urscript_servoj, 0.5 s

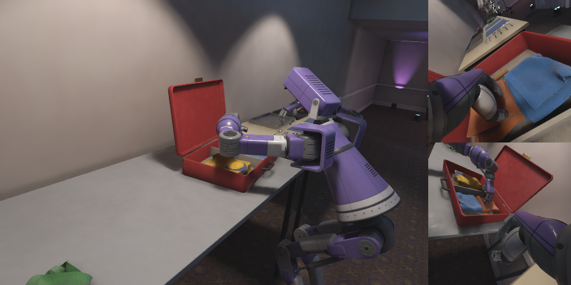R joints 132 85 -72 103 119 -77 -33, 469 -333 182, 5 7 -100, 57 81 9, 30, tips 15 25 124, 21 69 125, 4 69 125, -13 69 122. L joints 120 40 -79 98 97 -62 -20, 543 39 52, 0 0 -100, -26 97 0, 34, tips 15 -22 124, 20 -71 126, 4 -71 125, -13 -72 121. Torso joints 252. Base. Camera -376 1328 604, 62 -72 -31, -74 -67 9
servoj([2.3039, 1.4785, -1.2527, 1.7944, 2.0828, -1.3482, -0.5819]) # right
rq_move(177) # right
set_thumb([0.015, 0.025, 0.124]) # right
set_index([0.021, 0.069, 0.125]) # right
set_middle([0.004, 0.069, 0.125]) # right
set_ring([-0.013, 0.069, 0.122]) # right
servoj([2.0878, 0.6965, -1.3764, 1.7180, 1.6957, -1.0779, -0.3421]) # left
rq_move(164) # left
set_thumb([0.015, -0.022, 0.124]) # left
set_index([0.020, -0.071, 0.126]) # left
set_middle([0.004, -0.071, 0.125]) # left
set_ring([-0.013, -0.072, 0.121]) # left
set_torso([0.252])
set_base([0.000, 0.000, 0.0000])

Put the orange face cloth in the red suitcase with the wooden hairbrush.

rq_move(176) # right
set_thumb([0.015, 0.024, 0.124]) # right
servoj([2.0923, 0.7320, -1.3889, 1.8050, 1.6254, -1.0494, -0.2000]) # left
set_index([0.021, -0.072, 0.125]) # left
